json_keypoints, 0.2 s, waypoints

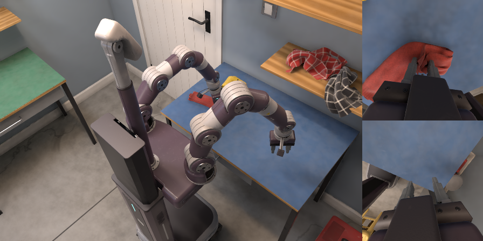R 378 -362 952, 14 1 -99, 63 -78 8, 50. L 513 99 787, 5 -16 -99, -62 -78 9, 30. Base. Camera -384 -659 2066, 41 51 -76, 70 -71 -9
{"right": {"points": [361.4, -362.9, 1070.6, 356.1, -335.1, 948.9, 399.7, -389.2, 954.6]}, "left": {"points": [506.3, 117.8, 905.2, 497.0, 79.3, 789.2, 528.2, 118.6, 784.6]}, "base": [0.0, 0.0, 0.000]}

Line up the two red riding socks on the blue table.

{"right": {"points": [361.5, -362.8, 1070.5, 356.3, -335.0, 948.8, 399.8, -389.0, 954.5]}, "left": {"points": [511.8, 125.8, 904.3, 502.8, 87.5, 788.2, 534.0, 126.8, 783.7]}, "base": [0.2, 0.0, 0.000]}
